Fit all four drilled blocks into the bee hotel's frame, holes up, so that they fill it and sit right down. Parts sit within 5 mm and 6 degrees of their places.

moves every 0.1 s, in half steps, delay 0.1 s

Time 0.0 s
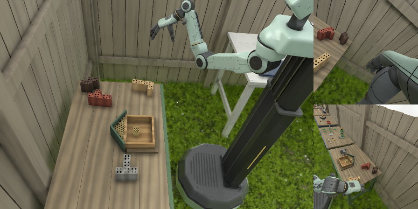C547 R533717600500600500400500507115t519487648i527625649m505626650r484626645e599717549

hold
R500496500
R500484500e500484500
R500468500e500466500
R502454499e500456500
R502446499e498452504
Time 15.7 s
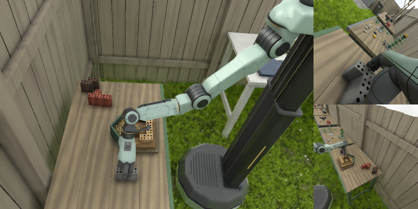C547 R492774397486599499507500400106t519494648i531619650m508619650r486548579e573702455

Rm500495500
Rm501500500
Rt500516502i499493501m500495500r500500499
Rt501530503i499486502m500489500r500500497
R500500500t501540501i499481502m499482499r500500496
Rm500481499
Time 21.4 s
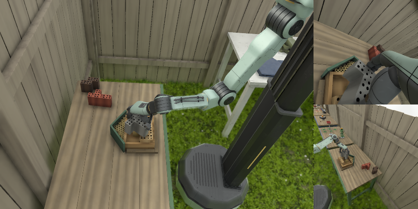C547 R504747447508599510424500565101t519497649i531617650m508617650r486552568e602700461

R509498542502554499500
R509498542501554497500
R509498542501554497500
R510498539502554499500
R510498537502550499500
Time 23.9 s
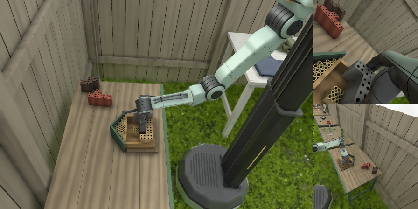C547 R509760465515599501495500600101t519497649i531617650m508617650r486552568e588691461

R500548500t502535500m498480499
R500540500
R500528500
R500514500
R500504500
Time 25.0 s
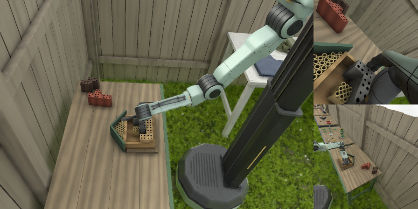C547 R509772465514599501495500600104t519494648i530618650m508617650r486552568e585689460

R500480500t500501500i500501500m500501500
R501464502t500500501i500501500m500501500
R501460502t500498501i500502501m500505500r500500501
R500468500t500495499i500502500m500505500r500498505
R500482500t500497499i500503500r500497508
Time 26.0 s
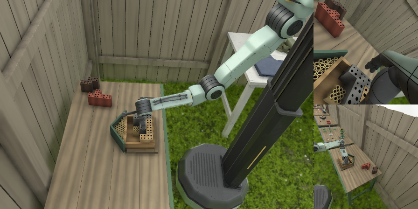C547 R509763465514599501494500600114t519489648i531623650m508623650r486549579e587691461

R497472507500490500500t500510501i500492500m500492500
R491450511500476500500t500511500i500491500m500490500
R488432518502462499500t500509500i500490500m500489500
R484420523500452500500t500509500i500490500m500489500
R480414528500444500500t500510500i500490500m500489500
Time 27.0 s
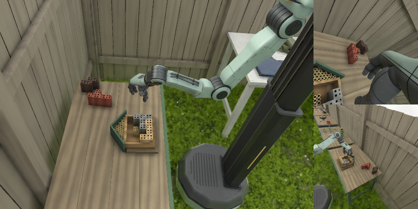C547 R500724477509599511420500560059t519517649i530595650m508595650r486548580e599700471

R478426529500440500500t500500499
R477450530500440500500t501508499i500496499m500495499r500500498
R478478532500438500500t500501500i501500500m500499500r501500500
R480494531500438500500i500501500m500501500r500500501
R480500531500440500500t500498500m500502500r500500501
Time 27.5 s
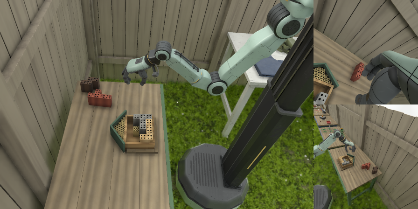C547 R493712486501599514400500506054t519520649i531593650m508592650r487548579e597699480

R481502532500440500500
R480502531498440501500
R480502531498440501500
R478502532500440500500
R479502533500440500500
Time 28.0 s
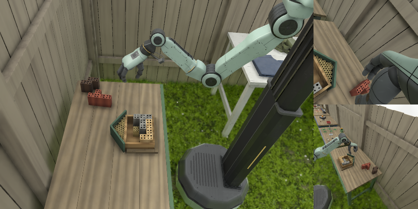C547 R487713494493599513413500450055t520519649i530593650m508593650r487548580e590694491

R479500533500440500500
R480500531499440498500
R480500531499440498500
R480500531500442500500
R480498528498444501500
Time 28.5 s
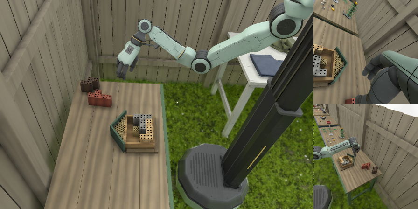C547 R481713502488599507455500411055t520519649i530593650m508593650r487548580e575681502

R482498527500450500500
R482500524500456500500
R487500521500462500500
R492498513500476500500
R497498507500488500500
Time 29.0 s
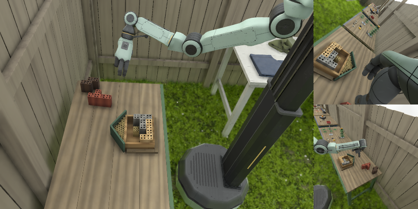C547 R477713508486599501490500400055t520519649i530593650m508593650r487548580e564665509

R499500503501494502500
R500500500
hold
hold
B501500500
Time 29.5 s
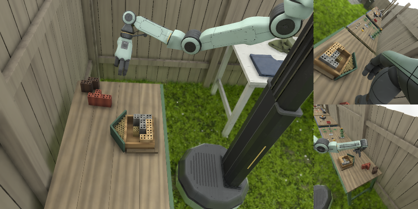C547 R477712508485599501494500400055t520519649i530593650m508593650r487548580e562662509

B509500500
B522500500
B535500500
R488508501501500497500 B545500500
B549500500
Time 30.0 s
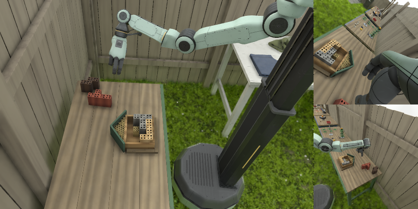C547 R463712509485599501494500400055t520519649i530593650m508593650r487548580e548662510

B547500500
B540500500
B529500500
B515500500
hold
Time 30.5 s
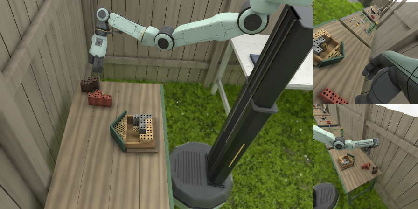C547 R443713510486599501494500400055t520519649i530593650m508593650r487548580e529661512

hold
hold
hold
hold
hold
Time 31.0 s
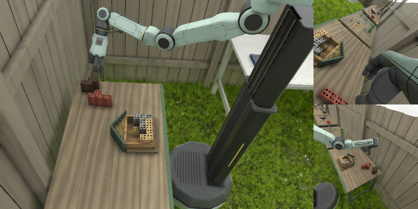C547 R444712510486599501494500400055t520519649i530593650m508593650r487548580e529662512

hold
hold
hold
R500506500e500506500
R498518501e500518500
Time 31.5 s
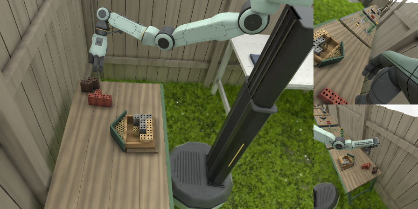C547 R444712510486599501494500400055t520519649i530593650m508593650r487548580e529662512

R500530500e500528500
R500536500e500534500
R500544500e500540500
R500550500e500544500
R500548500e500544500
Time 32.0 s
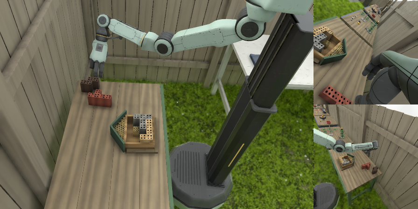C547 R444723511486599501494500400055t520519649i530593650m508593650r487548580e529669512

R500542500e500542500
R500540500e500542500
R500540500e500542500
R500540500e500542500
R500542500e500542500
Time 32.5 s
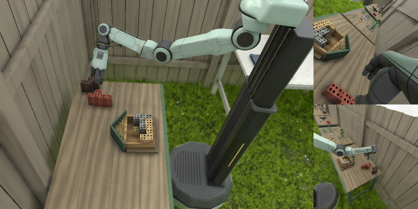C547 R444736511486599501494500400055t520519649i530593650m508593650r487548580e530684512

R499542498e500542500
R500542500e500542500
R500540500e500542500
R500540500e500542500
R500540500e500542500
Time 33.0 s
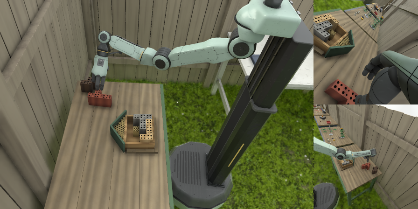C547 R444747511486599501494500400055t520519649i530593650m508593650r487548580e529693512

R500542500e500542500
R500542500e500542500
R500540500e500542500
R500538500e500542500
R502532499e500542500
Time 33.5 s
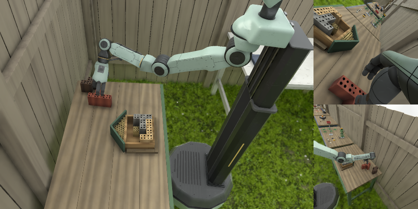C547 R444759511486599501494500400055t520519649i530593650m508593650r487548580e529707512

R502524499e500536500
R500514500e500520500
hold
hold
hold
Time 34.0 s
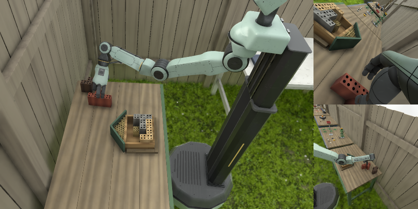C547 R444762510486599501494500400055t520519649i530593650m508593650r487548580e529712512

hold
R502510499t500502500i500499500m500499500
R502522499t500505500i500495500m500495500
R502540499t500505500
R500552500t500504500i500495500m500495500
R500544500t500504500i500495500m500495500
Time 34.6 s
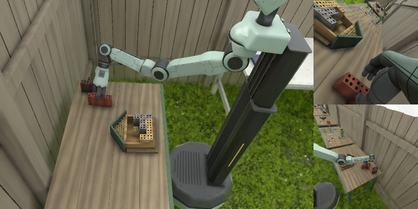C547 R444767510486599501494500400047t520523649i530590650m508589650r487548580e530712512

R500526500i500495500m500495500
R500510500500500500500t500503500i500495500m500495500
Rt500504500i500495500m500495500
R500500500i500495500m500495500
Rt500504500i500495500m500495500
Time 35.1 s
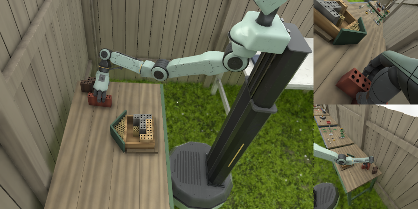C547 R444774510486599501494500400034t520528649i530582650m508581650r487548580e529712512

Rt499500500i500499500m500499500
Rt501512497i500495498m500495498r500500498
Rt502526493i499489497m500490496r500500496
Rt504535489i498484495m499485494
Rt503533489r500500496
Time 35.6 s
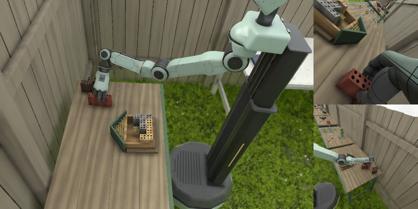C547 R444774510486599501494500400029t520531648i531579650m508579650r487549577e530712512

Rt503533489i498483495m499483494r500500497
R500498500r500500497
R500488500r500501497
R499472498
R491444494500504500500m499484493r500501497
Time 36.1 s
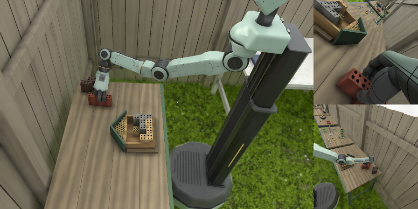C547 R444772510486599501494500400029t520531649i531579650m508579650r487549572e530712512

R481422486500510500500
R466412470501522502500r500501497
R453416455501534502500
R451434441498542501500
R459454439498546501500r500501499
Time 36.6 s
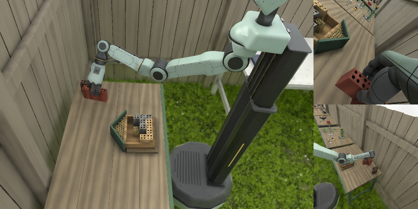C547 R437754504486599504478500402029t520531649i531579650m508579650r487550568e528711508

R476478436501548502500
R495492436501548502500
R517500436501548502500
R533498437501548502500
R548500439501544502500
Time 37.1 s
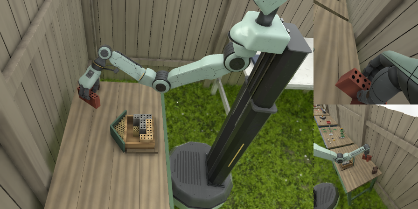C547 R434748485489599510434501425029t520531649i531579650m508579650r487551568e536726492

R557498442501542502500
R573498444501542502500
R587498444501540502500
R599500443502540499500
R612498444502540499500
